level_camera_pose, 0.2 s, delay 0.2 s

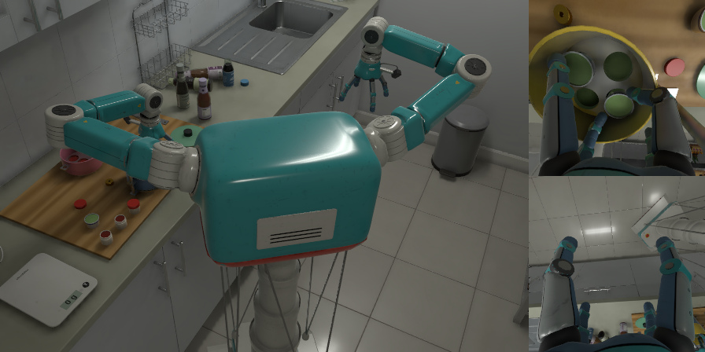R 332 867 1390, 0 100 0, -98 1 -21, 126, tips 0 -73 123, 72 0 123, 0 72 123, -72 0 123. L -335 1056 1314, -3 100 -1, -36 0 93, 43, tips 0 27 123, 85 0 118, 0 -30 123, -75 0 122. Base. Camera 1167, 1 66 75, 100 -2 0
R583717597500600500402501479126t500500500i500500500m500500500r500500500 L416764578497600499464500593043t500500500i500500500m500500500r500500500 B500500500

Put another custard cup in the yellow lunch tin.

L415757579497600499465500594049t500504500i502500499m500498500r496500498
